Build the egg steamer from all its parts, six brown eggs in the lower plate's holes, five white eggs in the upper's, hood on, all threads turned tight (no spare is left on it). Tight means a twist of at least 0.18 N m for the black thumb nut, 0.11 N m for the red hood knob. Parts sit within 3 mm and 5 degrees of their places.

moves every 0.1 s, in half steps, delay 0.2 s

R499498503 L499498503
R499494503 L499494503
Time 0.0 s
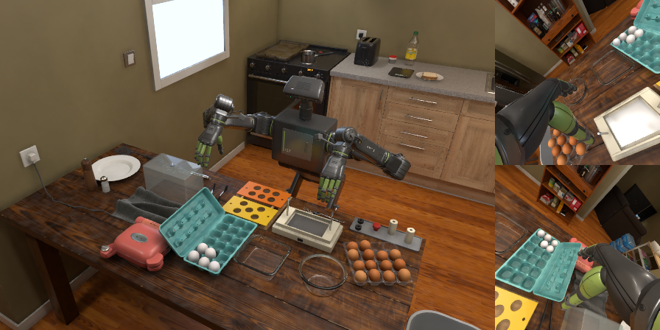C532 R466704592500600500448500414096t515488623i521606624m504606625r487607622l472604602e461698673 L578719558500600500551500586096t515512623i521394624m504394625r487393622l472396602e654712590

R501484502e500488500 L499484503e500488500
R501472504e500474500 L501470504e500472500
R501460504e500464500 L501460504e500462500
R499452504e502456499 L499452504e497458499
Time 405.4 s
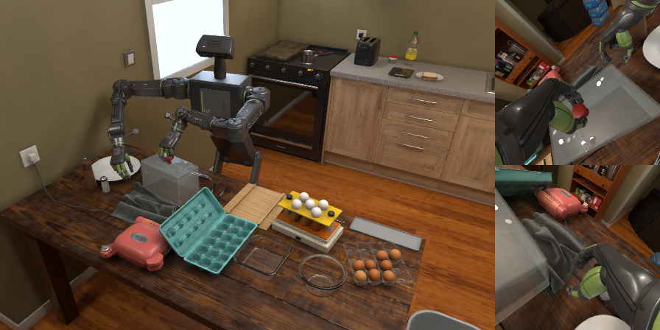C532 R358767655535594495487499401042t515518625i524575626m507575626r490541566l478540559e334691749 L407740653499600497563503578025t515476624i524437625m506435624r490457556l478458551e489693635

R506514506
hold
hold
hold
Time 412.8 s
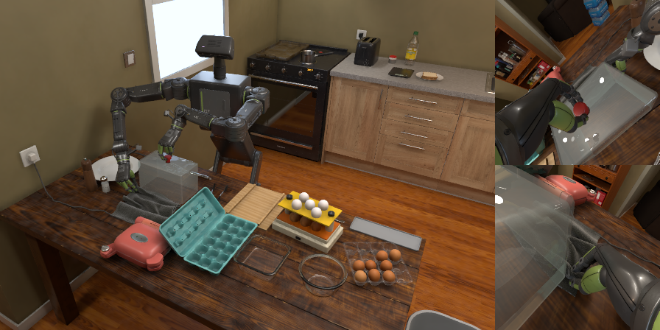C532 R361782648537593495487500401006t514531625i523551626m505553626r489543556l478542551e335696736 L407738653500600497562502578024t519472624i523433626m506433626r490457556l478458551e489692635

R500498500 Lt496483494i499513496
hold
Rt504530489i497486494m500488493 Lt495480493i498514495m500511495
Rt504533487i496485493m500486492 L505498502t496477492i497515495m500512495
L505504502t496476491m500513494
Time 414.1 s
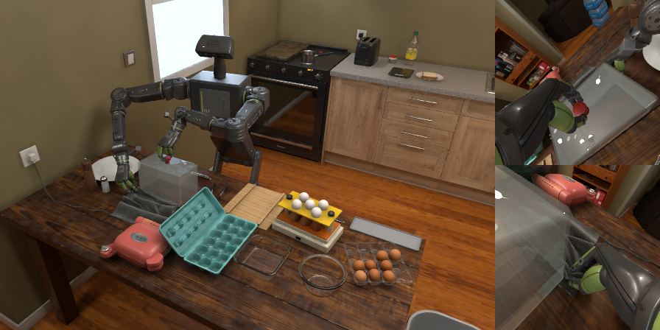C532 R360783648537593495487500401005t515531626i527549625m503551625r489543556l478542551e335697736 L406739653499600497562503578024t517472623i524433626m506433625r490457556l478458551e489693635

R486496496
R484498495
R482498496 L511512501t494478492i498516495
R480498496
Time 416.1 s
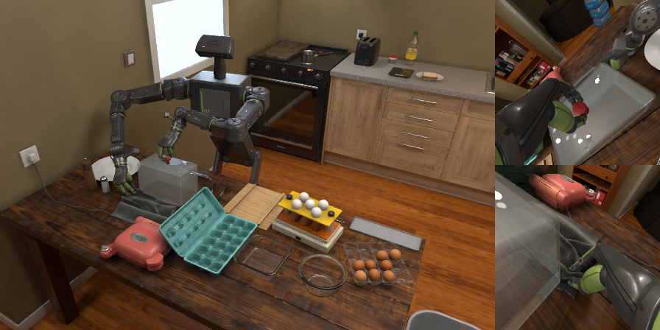C532 R360783643537593496487500401004t518531625i527549625m504549624r489543556l478542551e336698732 L406739653499600496562504579024t517472623i524433626m506433625r490457556l478458551e489693635

hold
Lt491478492
hold
Rt501533487 Lt490479492
R501494497m501490495 L508508504t490480493i498515496m501513496
R504494501t501532488i492488495 L508504504503500497500
R505494502t501531488 L508500504
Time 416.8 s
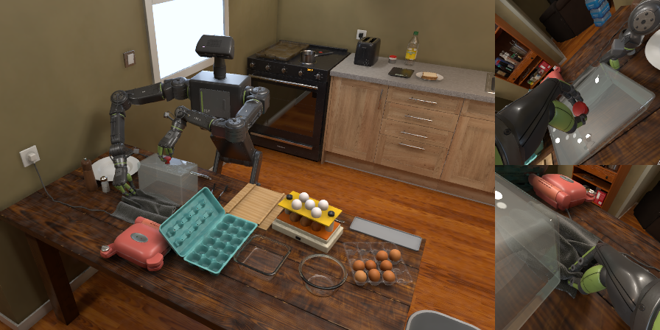C532 R360783642537593496487500401004t518531625i527549625m503549624r489543556l478542551e336698731 L406739653499600496562504579024t517472623i524433626m506433625r490457556l478458551e489693635

R506496504m503491495 L505494502501498497500t490481493i498514496m500511496
R506496504t502530489i498485494 L505490502
R506498504 L503484503500498500500
L501482504500498500500
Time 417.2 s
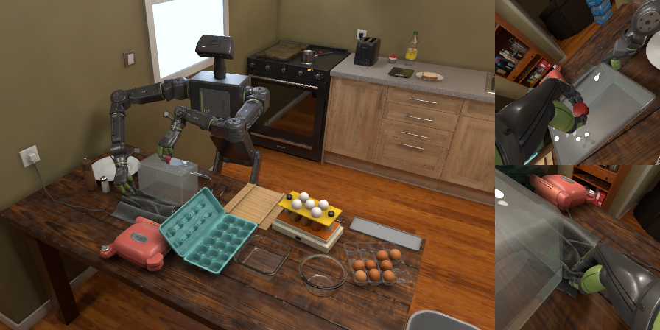C532 R360783643536593495487500401004t516532625i522551626m503550625r489543556l478542551e336698732 L406739652500600497559502581024t515473624i524434625m506433625r490457556l478458551e488693635

R505496502i493488495 L501484504t495480493i499511497
hold
hold
hold
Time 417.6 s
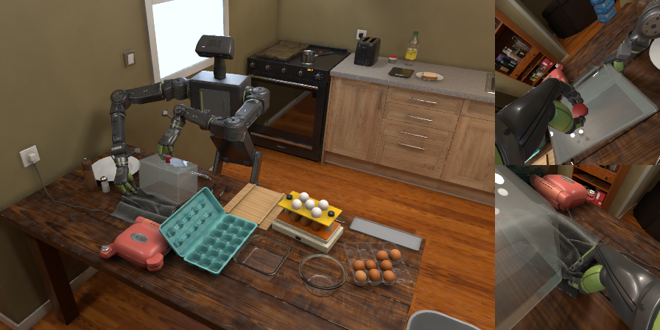C532 R361783644537593495487500401004t517531626i526550626m503550625r489543556l478542551e336698733 L406737652500600497558503581024t511474624i524435625m506433625r490457556l478458551e487692635

L503494501502500499500t498480494i498510497
R504498501502498499500
R506498498503494501500
R509498497504488501500 Lt499480494
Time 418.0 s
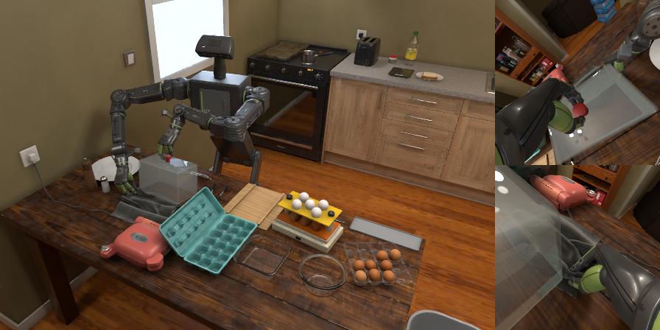C532 R361783644537593496488500401004t516532626i524550626m503550625r489543556l478542551e336698733 L406736652500600497558502582024t511474624i524435625m506433625r490457556l478458551e487692635

R513498494508484499500
R516498492510480499500 Lt500480494
R518498492510474499500
R519498489510472499500
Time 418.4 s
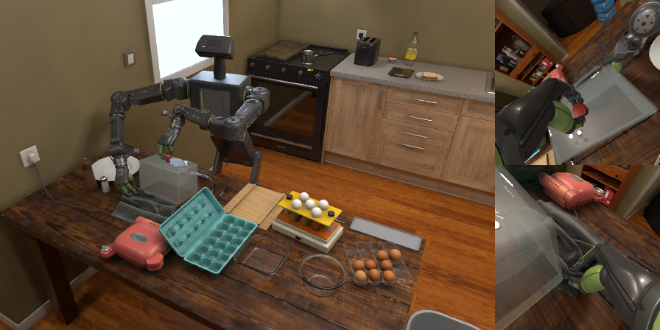C532 R363783643537593505499506400004t516531626i524550626m503550625r489543556l478542551e337700729 L406736653500600497558502582024t511474624i524435625m506433625r490457556l478458551e487692635

R521498488512472498500 L503496501500502500500t501479494
R524496490512472498500e515510451
R526496489511472496500e517506450
R526498489510476499500 Lt502479494e498496501
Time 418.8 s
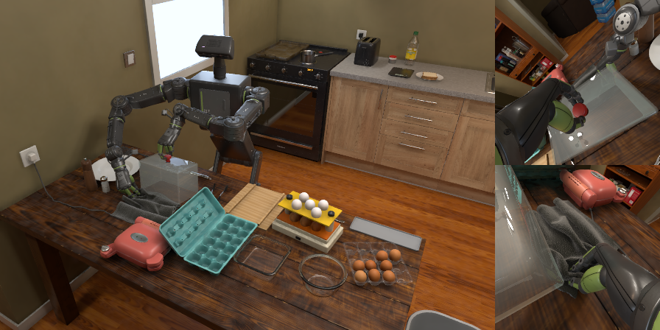C532 R367783641536591523523515404004t516531626i524550626m503549624r489543556l478542551e339703721 L406736652500600497558502581024t511474624i524435625m506433625r490457556l478458551e487692635

R524498490510478499500
R524498490508480499500i496487495
R524500490506482500500 L503496503t503479494
R524498490506486500500
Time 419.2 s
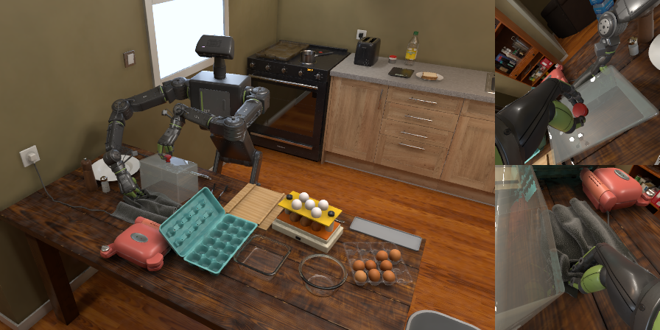C532 R371783639533588533536521409003t517531626i524549625m503548624r489543556l478542551e343704711 L406736652500600497558502581024t512473624i524435625m506433625r490457556l478458551e487691635

R523498492506490498500
R521498493504492499500 Lt504479494i498511497
R517498494502494499500
R511498496501496502500
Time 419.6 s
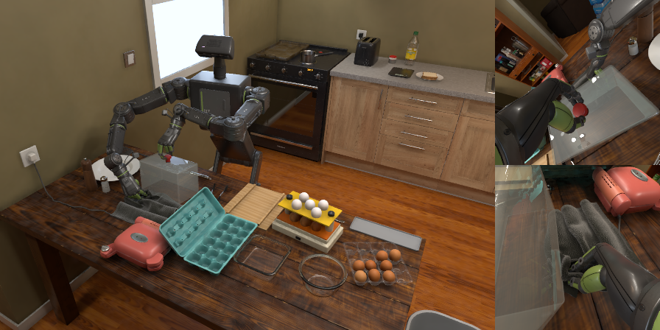C532 R375783637530587540544524413003t517531626i526549625m504548624r489543556l478542551e346705706 L406736653500600497558502581024t512473624i524435625m506433625r490457556l478458551e487691635

R506498500
hold
Lt505479494
hold
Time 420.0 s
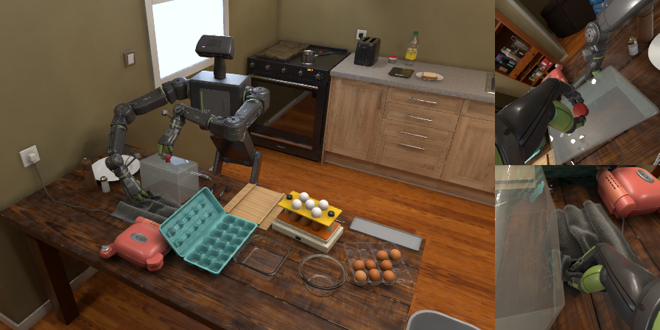C532 R376783636529587540545525414003t517531626i526549625m504548624r489543556l478542551e347705705 L406736653501600498558502581024t513473624i524435626m507433625r490457556l478458551e487691635

R504498505 L503494501
R505498507 L503492501
R506498511 L503488501
R504498511 L503484501
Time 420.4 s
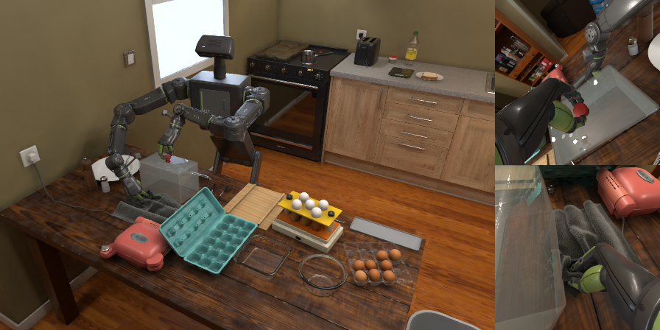C532 R376783637529587540545525414003t517531626i526549625m504548624r489543556l478542551e347705705 L406736653501600498558502581024t514473624i524435626m507433625r490457556l478458551e487691635

R504498511 L503482501
R503498508 L503478501
R502498506 L503476501
L503476501
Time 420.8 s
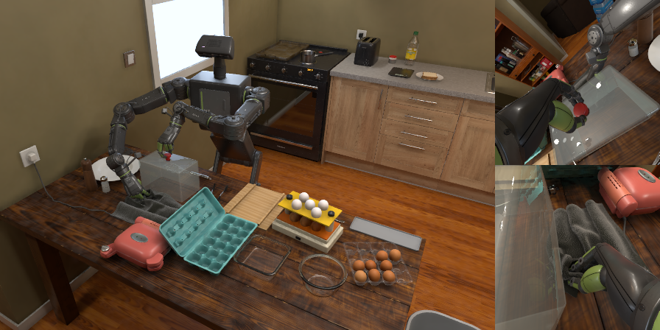C532 R377783638529587540545525414003t518531626i526549625m504548624r489543556l478542551e346705707 L406733653501600498558502581024t515473624i525435626m507433625r490457556l478458551e487690635

L503476501i497512496
L503478501
L503480501
L503482501
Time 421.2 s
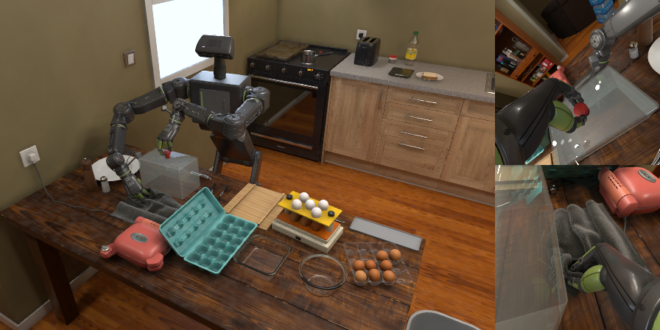C532 R377783639529587541545525414003t518531626i526550626m504548624r489543556l478542551e346705707 L406730653501600498558502581024t515473624i524434626m507433625r490457556l478458551e487688635

L503486501
hold
L505490502
hold
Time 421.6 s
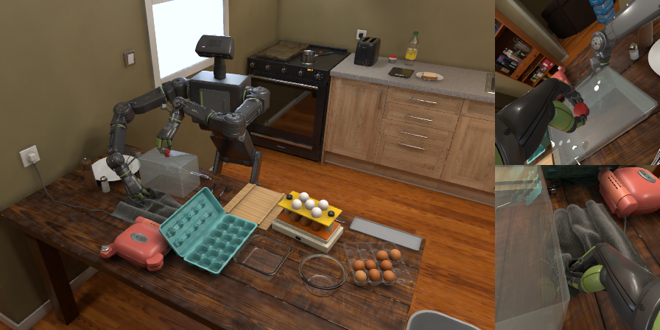C532 R377783639530586541545525414003t518531626i526550626m503548624r489543556l478542551e346705707 L406728653501600498558502581024t516472624i524434626m507433625r490457556l478458551e487687635

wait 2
R501502502499494498500 L503492501
R503502503498486494500 Le502494499
R505502502499480490500
R506502504498476488500
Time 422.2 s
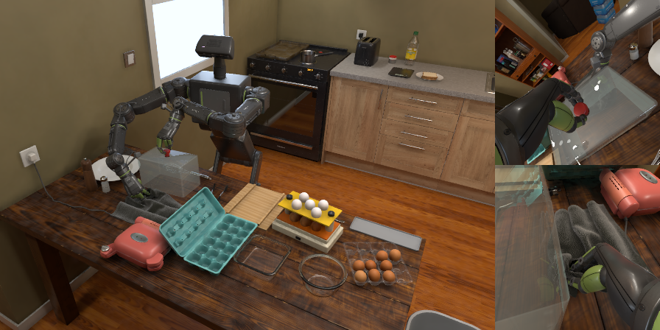C532 R377783639530586542550523417003t518531626i526550626m503548624r489543556l478542551e346706706 L406728653500600498559502581024t516472624i524434626m507433625r490457556l478458551e487687635

R506502504498474488500 L504490501
R508502506500474487500 L505488502
R508502506498478488500 L503488503
R509502507499484492500 L503488501
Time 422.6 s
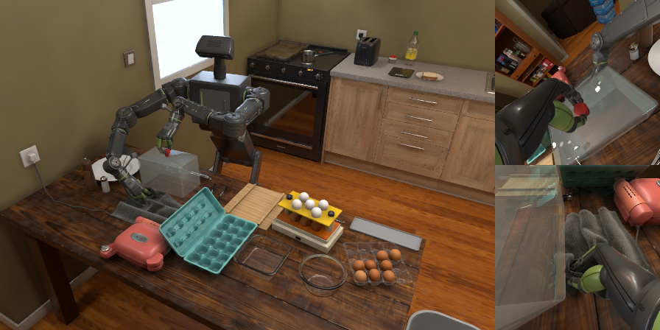C532 R379783639530583547568517428003t519531626i526550626m504548624r489543556l478542551e351710701 L406728653501600498558502581024t516472624i524434626m507433625r490457556l478458551e487686635

R506502506499488496500 L503486501
R506502504499492498500 L503486501
L503484501
R501502504 L503484501
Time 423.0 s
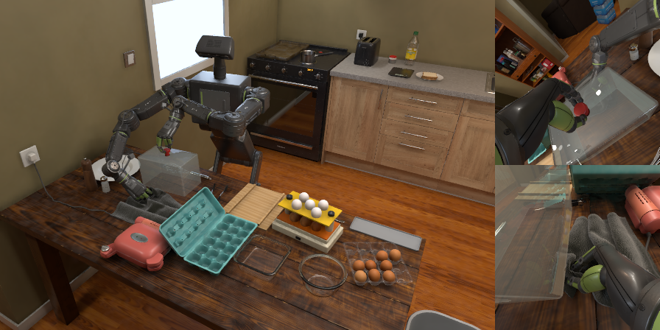C532 R380783640529582549573514433003t519531626i526550626m504548624r489543556l478542551e353712698 L406727652501600498558502581024t516472624i524434626m507433625r490457556l478458551e487686635

L503484503
L503488503t501481494i498513495m499511495
hold
hold
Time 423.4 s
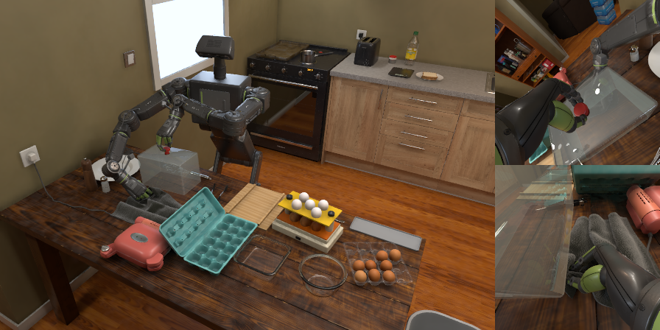C532 R380783640529582549573514433003t519531626i526550626m504548624r489543556l478542551e353712698 L406725653500600497558502581024t516473624i523434626m506433625r490457556l478458551e487685635

hold
hold
hold
hold
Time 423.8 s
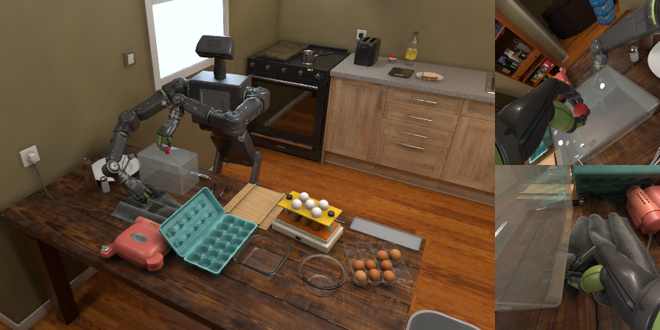C532 R380783640529582549573514433003t519531626i526550626m504548624r489543556l478542551e353712698 L406725653500600497558502581024t515473624i523435625m506434625r490457556l478458551e487685635

R499500503499504503500 L505498502
R493500505498510505500 L508500506
R486498507498516507500e480486522 L510502509501500502500
R481498507497522510500 L510506511503500501500
